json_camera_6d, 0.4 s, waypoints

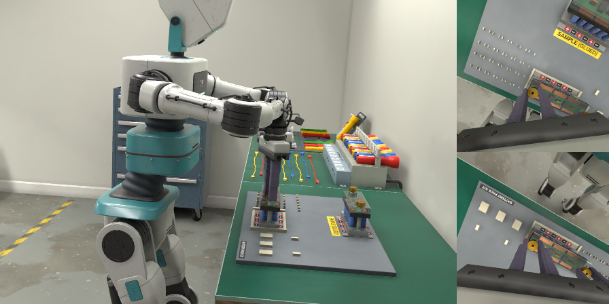R 123 125 1670, -5 98 19, -28 -20 94, 25. L 137 93 1835, -5 98 19, 50 19 -85, 25. Base. Camera 554, 5 -98 -19
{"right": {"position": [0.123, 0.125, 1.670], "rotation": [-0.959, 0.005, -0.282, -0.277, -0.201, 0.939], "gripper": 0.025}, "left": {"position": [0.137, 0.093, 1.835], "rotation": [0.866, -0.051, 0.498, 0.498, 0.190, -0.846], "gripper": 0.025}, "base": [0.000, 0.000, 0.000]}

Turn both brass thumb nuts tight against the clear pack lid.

{"right": {"position": [0.122, 0.125, 1.670], "rotation": [-0.840, -0.146, 0.523, 0.540, -0.134, 0.831], "gripper": 0.017}, "left": {"position": [0.138, 0.093, 1.835], "rotation": [0.943, 0.112, -0.312, -0.327, 0.160, -0.931], "gripper": 0.016}, "base": [0.000, 0.000, 0.000]}
